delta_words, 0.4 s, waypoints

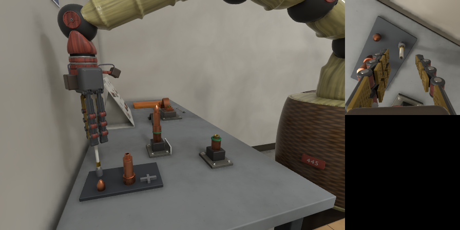R -220 172 443, 1 100 0, -72 1 69, 46. Base. Camera 311, 0 26 97, 100 1 0

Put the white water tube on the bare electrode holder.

R down 79 tipaway 0 close 20 B500500500
